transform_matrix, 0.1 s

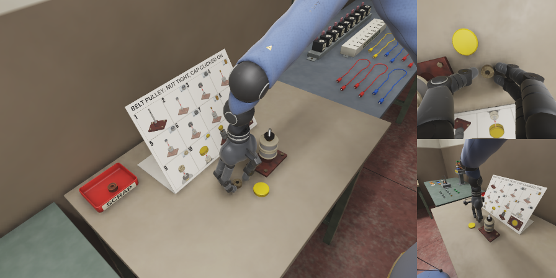R 613 -108 25, 1 0 -100, 35 94 0, 34, tips 0 -29 176, 15 28 178, -15 28 178. Base. Camera 276 385 743, 49 -55 -67, -78 -62 -7
matrix: -0.936 0.353 0.008 0.613 0.353 0.936 0.001 -0.108 -0.007 0.004 -1.000 0.025; gripper: 0.034; thumb: 0.000 -0.029 0.176; index: 0.015 0.028 0.178; middle: -0.015 0.028 0.178
base: 0.000 0.000 0.000

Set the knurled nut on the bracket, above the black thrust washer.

matrix: -0.936 0.353 0.009 0.613 0.353 0.936 0.002 -0.108 -0.007 0.005 -1.000 0.023; gripper: 0.028; thumb: 0.000 -0.025 0.176; index: 0.015 0.025 0.178; middle: -0.015 0.025 0.178
